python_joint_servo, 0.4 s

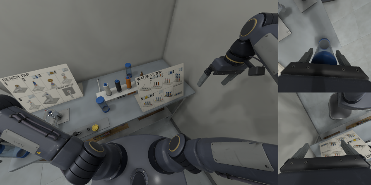R joints 34 -9 20 88 -16 95 -16, 315 -370 394, 0 0 -100, 0 100 0, 110. L joints 50 41 -58 68 38 68 -26, 141 732 105, 0 0 -100, -97 24 0, 78. Torso joints 575. Base. Camera 45 -4 719, 59 -4 -80, -7 -100 0
right.servo_j([0.591, -0.161, 0.357, 1.543, -0.284, 1.661, -0.273])
right.gripper.move(0.110)
left.servo_j([0.871, 0.720, -1.014, 1.184, 0.670, 1.192, -0.461])
left.gripper.move(0.078)
torso.move(0.575)
base.move(0.000, 0.000, 0.000)

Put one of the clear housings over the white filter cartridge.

left.servo_j([0.872, 0.727, -1.010, 1.187, 0.672, 1.183, -0.461])
left.gripper.move(0.052)
